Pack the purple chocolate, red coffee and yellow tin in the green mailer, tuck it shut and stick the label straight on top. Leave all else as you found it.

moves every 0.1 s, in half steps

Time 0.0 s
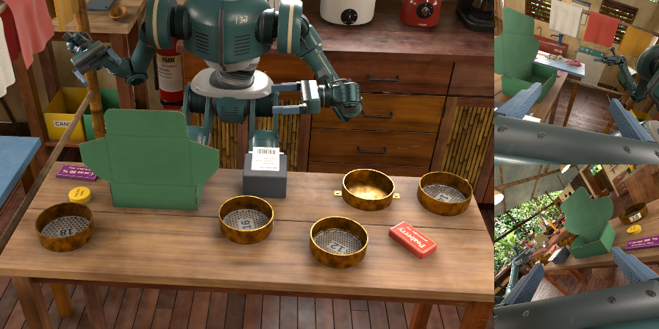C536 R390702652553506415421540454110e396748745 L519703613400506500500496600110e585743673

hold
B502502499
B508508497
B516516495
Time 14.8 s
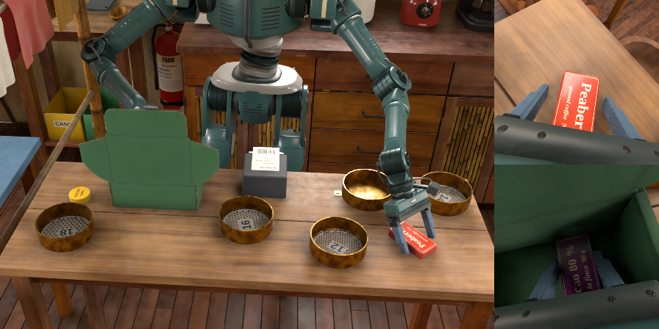C536 R428751562496585447400500507054e390688651 L608752514531585457419500442088e602691611

hold
hold
R498506501500500500515 L500500500500500500460
hold
hold
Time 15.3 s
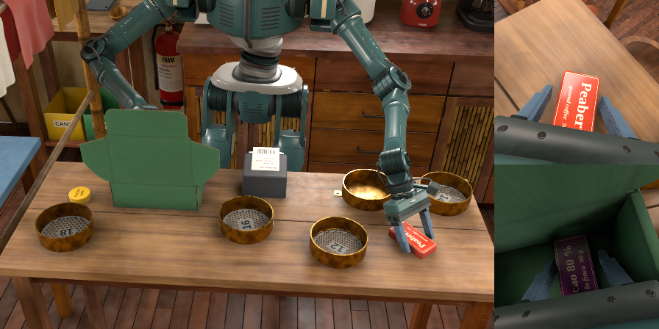C536 R427751562496584447400500507069e389688651 L608752514531585457419500442077e602691611

hold
hold
hold
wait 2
R503492500 L499486498
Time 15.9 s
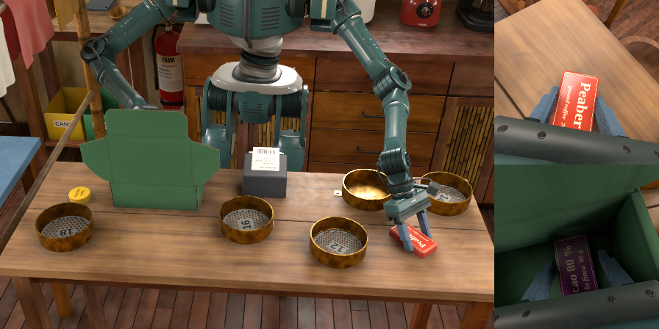C536 R427751562496584447400500507069e389688652 L608752514531585457419500442057e602691611

R503462500 L497458500
R499424498 L480438507500504500500
R498400501 L448440520500508500500
R487398502 L414456531500510500500
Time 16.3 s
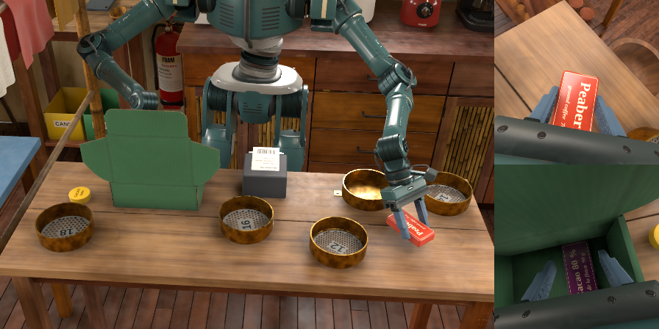C536 R428738562496585447400500507069e387683651 L603741516530585456417500444057e606689612

R462414502497498500500 L396470537501512502500
R433448503 L386478539501514502500
R406490503494496499500e467466548 L382480542502516499500
R392520503493496500500e470472555 L382482542502516499500
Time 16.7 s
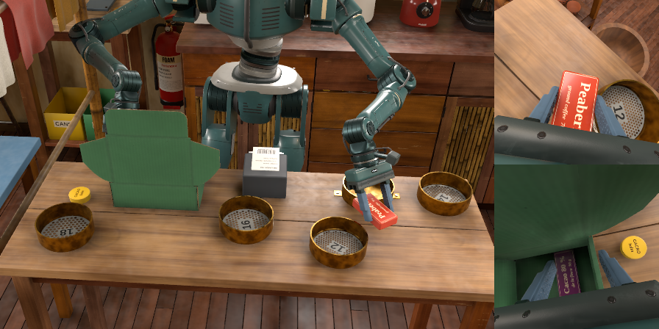C536 R415726563497583445400500506069e380675658 L580735524525585453412500452057e605691613

R386532505491496501500 L381482540501516502500
R389532505491496501500 L384482540501516502500e473502480
R389532505492496499500 L384482540500514500500e470498475
R409524506494498499500 L385482542500514500500e466492470
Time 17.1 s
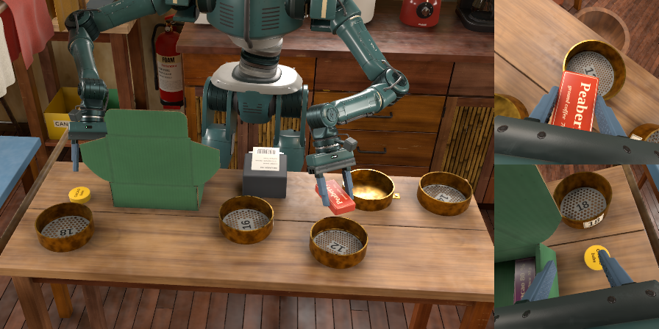C536 R394732564498580440400500503069e376672668 L559732531521585451408500462057e599692610

R451512503496500501500 L384484543501516502500e461488466
R488502501498500501500 L385484542501516502500e458480461
R502500499 L386486544500516500500e451476459
L387486545500514500500e446470458
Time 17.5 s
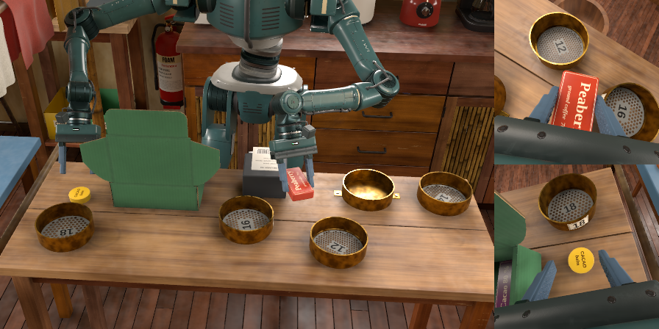C536 R385734565498579438400500502069e376671669 L531728541514585449404500473057e590689602

L386488546501514502500e440466457
L387490545501516502500e431462458
L389490547500516500500e424468465
L387490545500514500500e416470471
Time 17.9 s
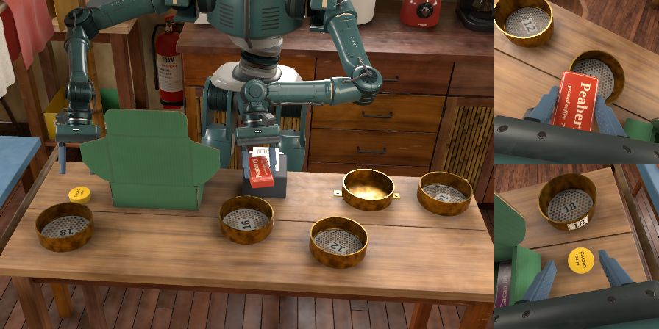C536 R385734564498579438400500503069e376671669 L507725550509585447401500484057e576682593

L385490545500514500500e409476479
L386492539500514500500e405488491
L383494536501516502500e401480494
L380498528501514502500e395474501
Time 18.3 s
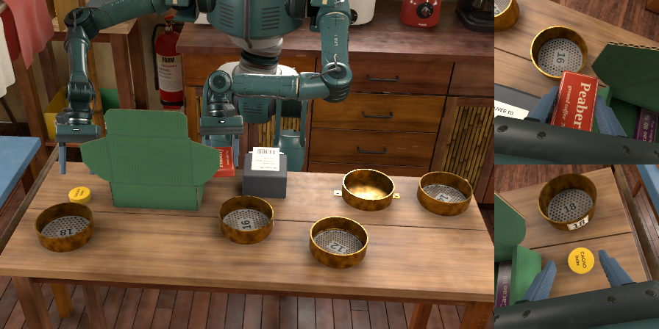C536 R385734565498579438400500503069e376671669 L482724559503585447400500495057e555677590

L379502519500512500500
L376506512500512500500
L377510503498512501500
L401510499498508501500
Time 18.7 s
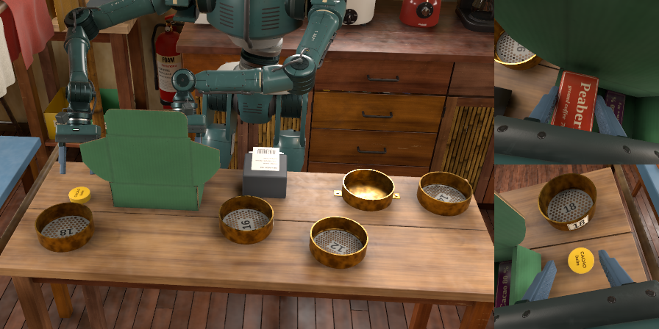C536 R385734565498579438400500503069e376671669 L456725562499585447400501503057e531674595

L447504498
hold
hold
hold
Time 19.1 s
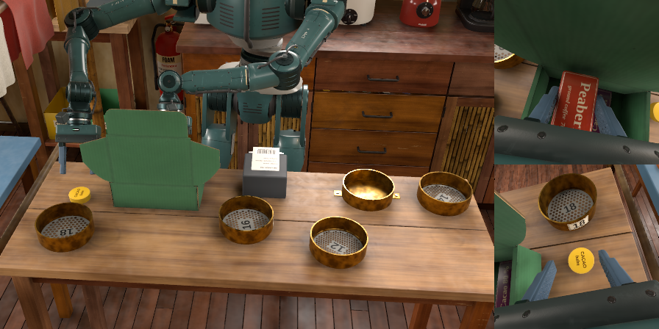C536 R385734564498579438400500503069e376671669 L449726562498585447400500504057e525674598

hold
R499534491500500500518 L503534500500502500500
R498566484 L504566499
R501572484 L506582498
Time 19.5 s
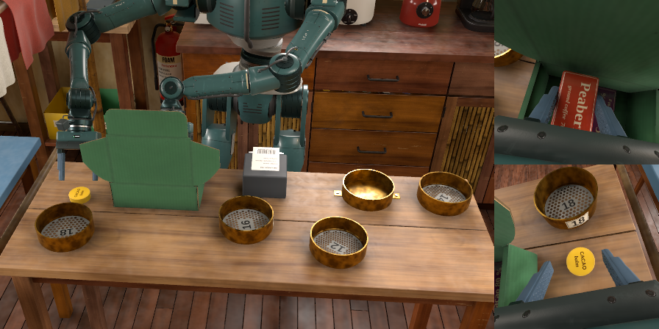C536 R385741563498579439400500502084e377675667 L450733562498585447400500505057e525677600

R499552488 L503576500501502502500
R500540493 L503566500
R501534494 L503556500
R499522496 L502544499
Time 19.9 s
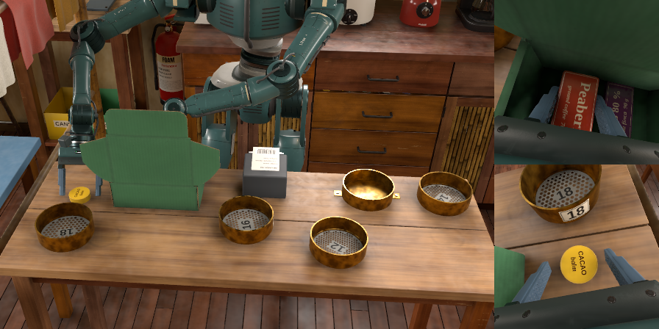C536 R385751561498579438400500502087e380679663 L450747562497585447400500506057e524683603

L500530500
L500514500
hold
hold
R500502500502500499460 L500506500500500500513
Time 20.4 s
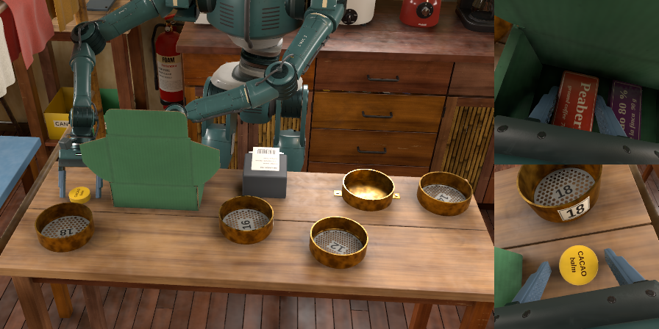C536 R385751561498579438400499502087e380680663 L451751562497585447400500506057e524684604

hold
hold
R504502499499500498500
hold
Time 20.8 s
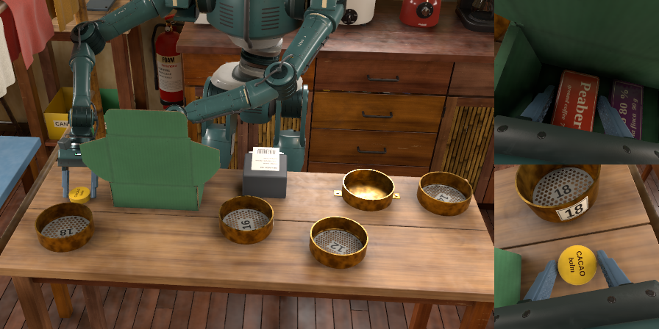C536 R384751561498579439400499503065e380680663 L450751562497585447400500506070e523685605

hold
hold
L500500500
R500486500 L500484500
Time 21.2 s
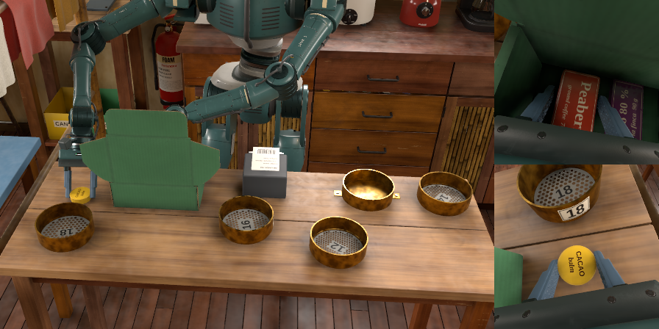C536 R385751561498579438400500503056e380680663 L451751562497585447400500506070e524685605

R500454500 L500456500
R513424498 L500424500
R538414498 L500402500
R565420498501502502500e492476499 L510396500500506500500
